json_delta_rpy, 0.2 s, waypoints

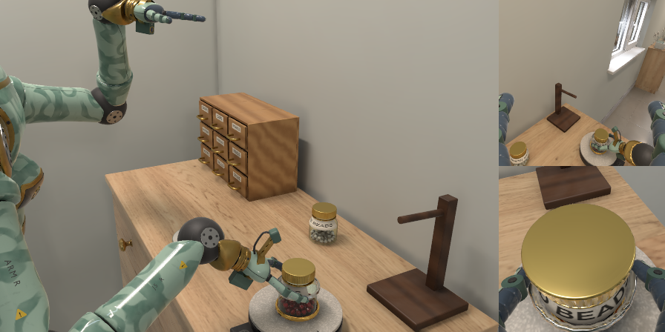R 448 -279 80, 81 -22 -55, -26 -97 0, 62, tips 0 -37 96, 0 36 97. L 385 -3 460, 58 -81 -12, -81 -59 4, 83, tips 0 50 96, 0 -49 97. Camera 107 -806 520, 42 83 -36, 89 -45 0

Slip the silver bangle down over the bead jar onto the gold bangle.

{"right": {"position": {"x": 0.4, "y": -0.4, "z": -24.0}, "grip": 0.58, "thumb": {"thumb_x": 0.0, "thumb_y": 33.7, "thumb_z": -7.3}, "index": {"index_x": 0.0, "index_y": -47.4, "index_z": -17.8}}, "left": {"position": {"x": 0.1, "y": 0.4, "z": 0.2}}}
